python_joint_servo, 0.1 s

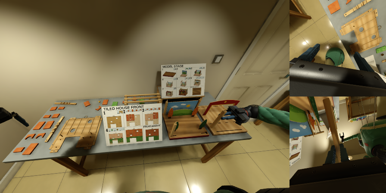R joints 95 97 -123 104 -11 78 63, 484 -545 220, 0 99 -14, -100 0 -1, 15. L joints 105 107 -103 128 -92 94 -110, 436 619 293, 0 0 -100, 74 -67 -1, 110. Torso joints 761. Base. Camera 139 -8 726, 76 -7 -65, -9 -100 0
right.servo_j([1.659, 1.689, -2.154, 1.810, -0.189, 1.366, 1.095])
right.gripper.move(0.015)
left.servo_j([1.835, 1.859, -1.792, 2.237, -1.611, 1.645, -1.923])
left.gripper.move(0.110)
torso.move(0.761)
base.move(0.000, 0.000, 0.000)

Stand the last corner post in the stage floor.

right.servo_j([1.584, 1.606, -2.209, 1.733, -0.133, 1.356, 0.967])
right.gripper.move(0.000)
left.servo_j([1.835, 1.860, -1.792, 2.238, -1.612, 1.644, -1.924])
